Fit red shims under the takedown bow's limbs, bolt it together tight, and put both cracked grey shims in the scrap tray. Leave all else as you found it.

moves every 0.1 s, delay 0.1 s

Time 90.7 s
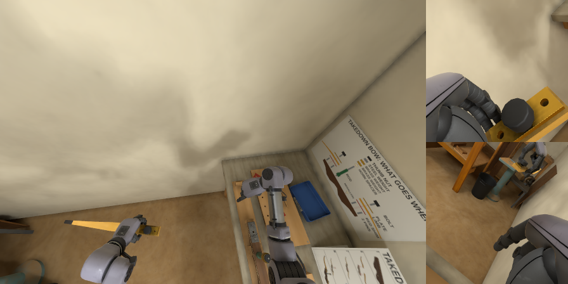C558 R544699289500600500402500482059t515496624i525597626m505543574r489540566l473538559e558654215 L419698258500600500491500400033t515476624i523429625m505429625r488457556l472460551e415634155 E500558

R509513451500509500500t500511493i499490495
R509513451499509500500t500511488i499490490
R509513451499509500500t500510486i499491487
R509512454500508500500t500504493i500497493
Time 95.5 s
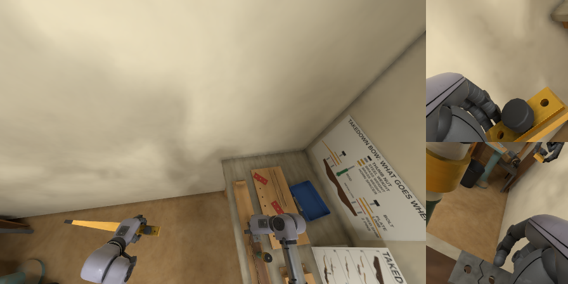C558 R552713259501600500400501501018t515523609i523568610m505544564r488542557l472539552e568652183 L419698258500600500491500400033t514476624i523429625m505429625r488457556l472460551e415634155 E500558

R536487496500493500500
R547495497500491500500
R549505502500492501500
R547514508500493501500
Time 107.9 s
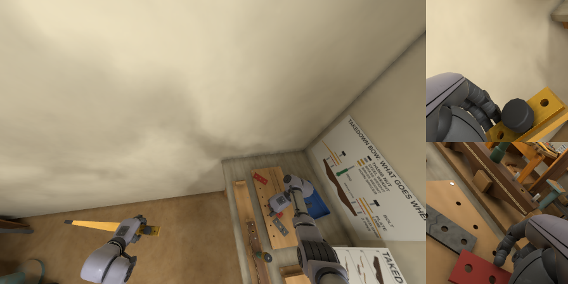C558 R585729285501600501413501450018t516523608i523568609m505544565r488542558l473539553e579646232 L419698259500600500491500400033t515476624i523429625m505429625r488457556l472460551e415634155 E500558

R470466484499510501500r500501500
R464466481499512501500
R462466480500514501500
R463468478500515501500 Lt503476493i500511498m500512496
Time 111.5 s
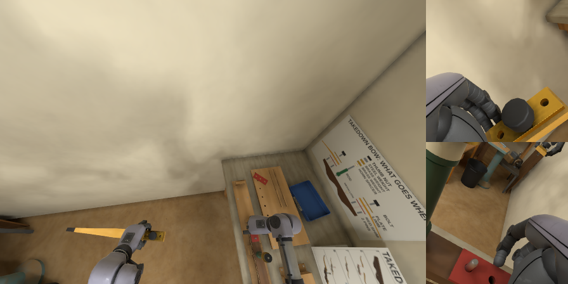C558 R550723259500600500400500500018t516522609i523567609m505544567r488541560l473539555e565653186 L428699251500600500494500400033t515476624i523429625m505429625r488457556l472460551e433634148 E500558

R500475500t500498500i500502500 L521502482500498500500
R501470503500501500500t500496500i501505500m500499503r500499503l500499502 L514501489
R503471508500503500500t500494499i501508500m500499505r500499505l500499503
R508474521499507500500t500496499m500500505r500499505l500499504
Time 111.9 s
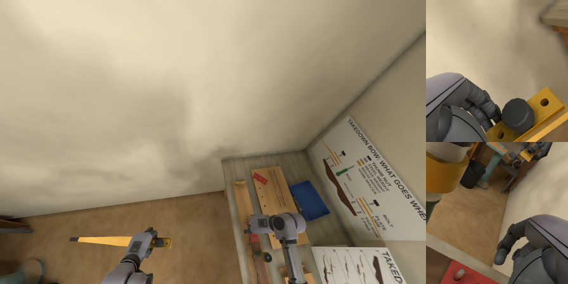C558 R551711260500600500400500502025t516518609i523573609m505543570r489540562l473538557e567652184 L434700246500600500496500400033t515476624i523429625m505429625r488457556l472460551e446633145 E500558

R513478531499511500500
R511485525500509501500m500500502r500500502
hold
hold
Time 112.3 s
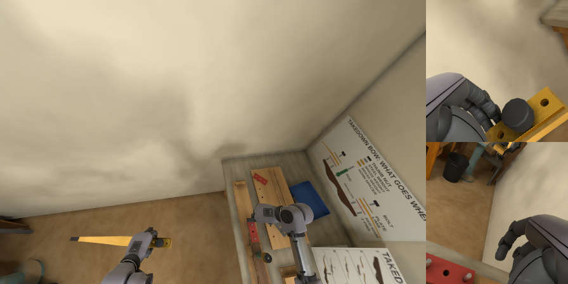C558 R555705269500600500401500513028t516516608i524576609m505543574r489540566l473538559e574652190 L434700246500600500496500400033t515476624i523429625m505429625r488457556l472460551e445633145 E500558

hold
hold
B499500496
B499499489
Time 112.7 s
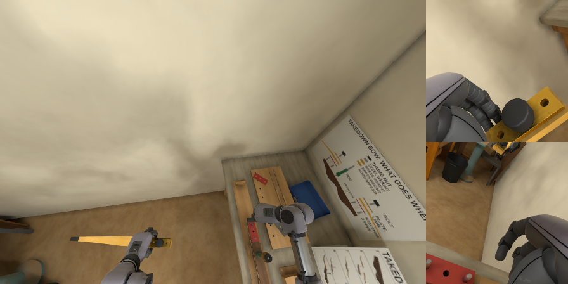C558 R555705269500600500401500513028t516516608i524576609m505543574r489540566l473538559e574652189 L434700246500600500496500400033t515476624i523429625m505429625r488457556l472460551e445633145 E500558

B498499481
B497499473
B496499465
B495499458
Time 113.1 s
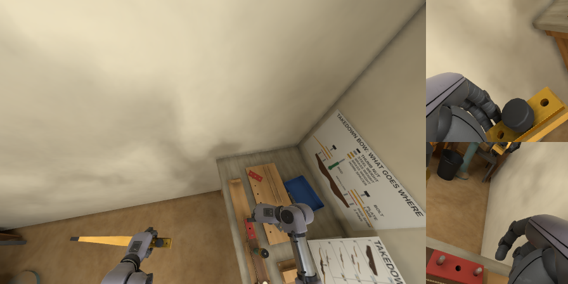C558 R558708263499600500401499516028t516516608i524576609m505543574r489540566l473538559e575655183 L437703243500600500494500400033t515476624i523429625m505429625r488457556l472460551e446636142 E500558

B494499452
B494498445
B494498441
B493498434
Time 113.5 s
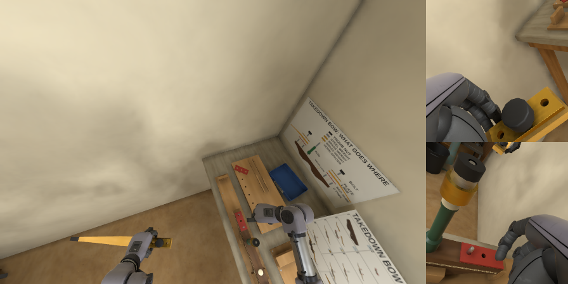C557 R557705271499600500402499518028t516516608i524576609m505543574r489540566l473538559e573652190 L436700254500600500491500400033t515476624i523429625m505429625r488457556l472460551e443633152 E500558

B492498430
B491498424
B491498422
B491498418
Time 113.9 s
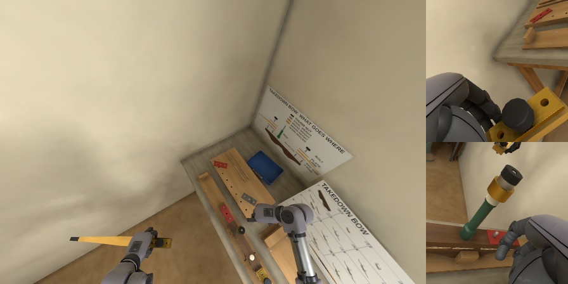C558 R562703268499600500402499518028t516516608i524576609m505543574r489540566l473538559e577650188 L440698251500600500491500400033t515476624i523429625m505429625r488457556l472460551e447631150 E500558

B490497416
B490497414
B490497413
B491498415
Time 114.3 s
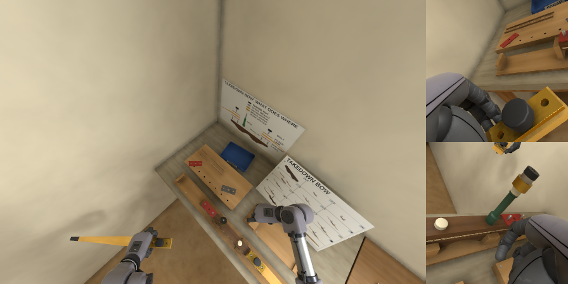C558 R560705266499600500402499519028t516516608i524576609m505543574r489540566l473538559e574652186 L438700251500600500490500400033t515476624i523429625m505429625r488457556l472460551e443633149 E500558

B491498417
B491498418
B491498420
B491498423
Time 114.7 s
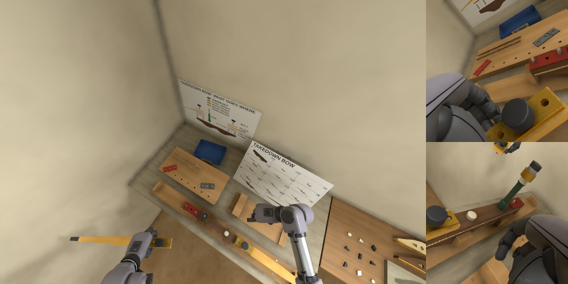C559 R555709263499600500402499520028t516516608i524576609m505543574r489540566l473538559e568656182 L433704249500600500489500401033t515476624i523429625m505429625r488457556l472460551e437637147 E500558

B491498428
B492498432
B493498437
B494498443
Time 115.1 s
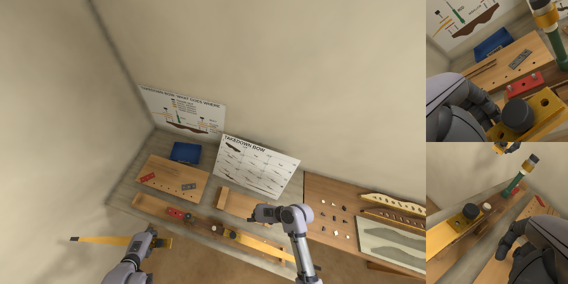C558 R557710263499600500402499518028t516516608i524576609m505543574r489540566l473538559e573657182 L436705246500600500491500400033t515476624i523429625m505429625r488457556l472460551e442638144 E500558

B494498449
B495499455
B496499462
B497499470
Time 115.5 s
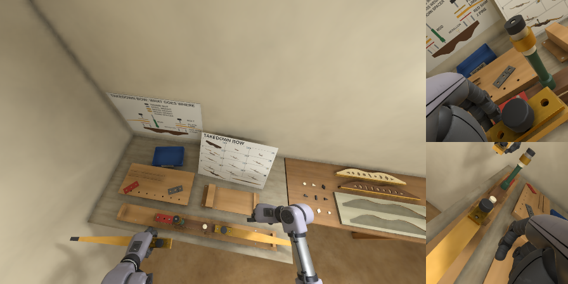C558 R558706267499600500401499516028t516516608i524576609m505543574r489540566l473538559e575653187 L437701248500600500493500400033t515476624i523429625m505429625r488457556l472460551e445633146 E500558

B498499477
B498499485
hold
hold
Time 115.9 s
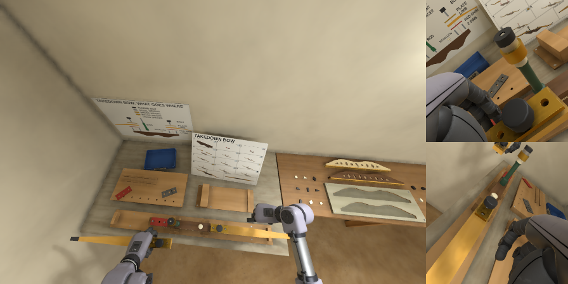C558 R556710265499600500401499513028t516516608i524576609m505543574r489540566l473538559e575657186 L436705243500600500496500400033t515476624i523429625m505429625r488457556l472460551e447638142 E500558

hold
hold
hold
L492495512500505500500
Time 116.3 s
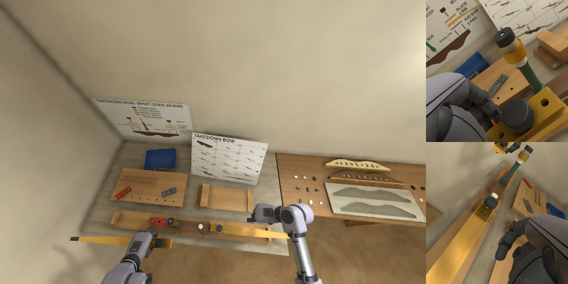C558 R556710266500600500401500513028t516516608i524576609m505543574r489540566l473538559e575657186 L435705243500600500496500400033t515476624i523429625m505429625r488457556l472460551e447638142 E500558

L484492524500510500500
L480494532500511500500
L483500533500509500500
L487504535
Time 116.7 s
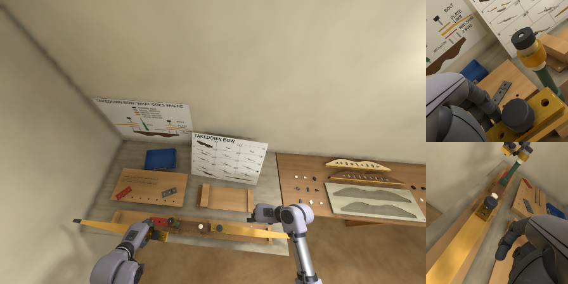C558 R556710266499600500401500513028t516516608i524576609m505543574r489540566l473538559e575657186 L429704255500600500482500402033t515476624i523429625m505429625r488457556l472460551e426643152 E500558

L490507535500498500500
L494510530500493500500
L496514523501492500500
L498519514
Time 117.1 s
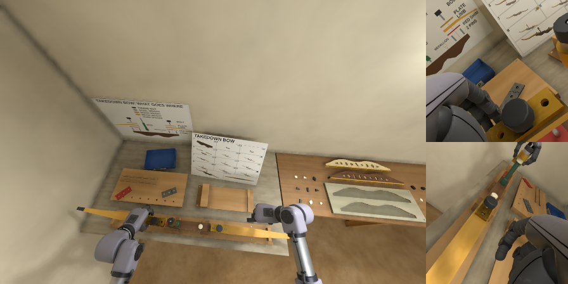C558 R556710266500600500401500513028t516516608i524576609m505543574r489540566l473538559e575657186 L425708268501600500489500401033t515476624i523429625m505429625r488457556l472460551e427650164 E500558

L499521506500498501500
L500514501
hold
hold
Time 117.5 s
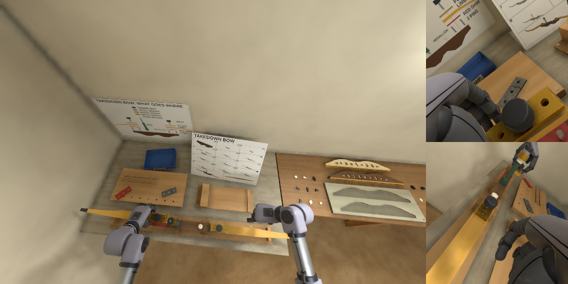C558 R556710266500600500401500513028t516516608i524576609m505543574r489540566l473538559e575657186 L425714269500600500490500400033t515476624i523429625m505429625r488457556l472460551e430652167 E500558

hold
L497504496
L494509492
L494511490
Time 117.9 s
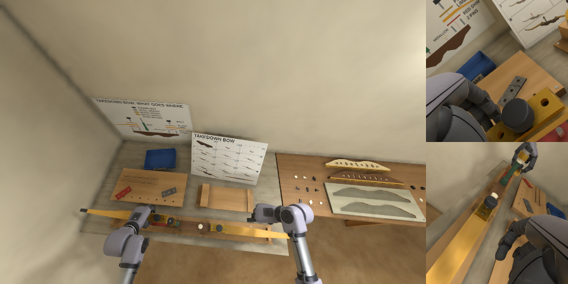C558 R556710266500600500401500513028t516516608i524576609m505543574r489540566l473538559e575657186 L424716268500600500490500400033t515476624i523429625m505429625r488457556l472460551e429651165 E500558

L496509494
L498508497
L499507499
L500506500
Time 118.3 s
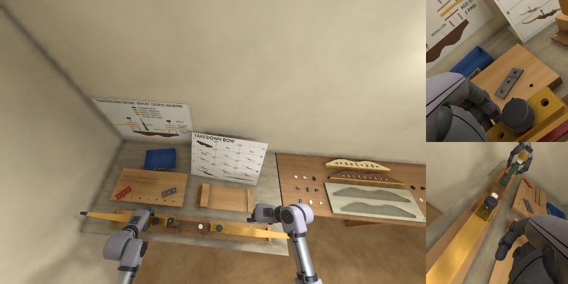C558 R556710266500600500401500513028t516516608i524576609m505543574r489540566l473538559e575657186 L423720266500600500490500400033t515476624i523429625m505429625r488457556l472460551e428651165 E500558

L500505501
hold
L500501500
hold
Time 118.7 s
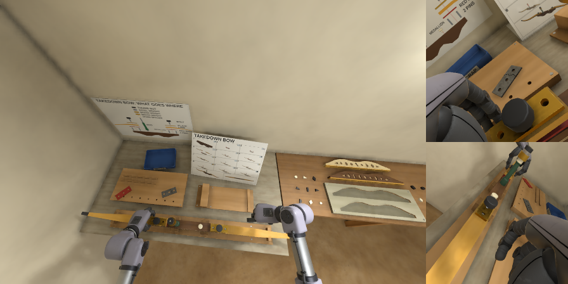C558 R556710266500600500401500513028t516516608i524576609m505543574r489540566l473538559e575657186 L423722266500600500490500400033t515476624i523429625m505429625r488457556l472460551e429651165 E500558

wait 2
Rt499499504i500503506m500500505
Rt499492512i501512513m500505523
Rt499481515i502522514m500522542
Rt500475510i502521508m500554543
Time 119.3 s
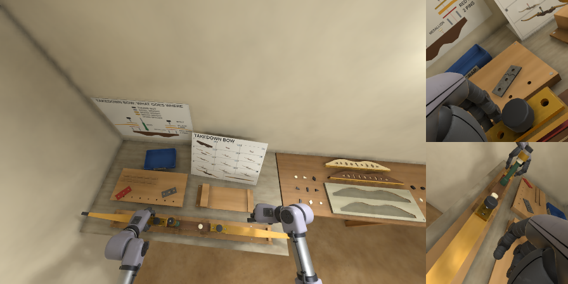C558 R556710266500600500401500513047t515507620i525591623m505549600r489540566l473538559e575657186 L423722266500600500490500400033t515476624i523429625m505429625r488457556l472460551e429651165 E500558

Ri501515501m500552525
Rm500539506
Rt500497499m500517500
Rm500507500
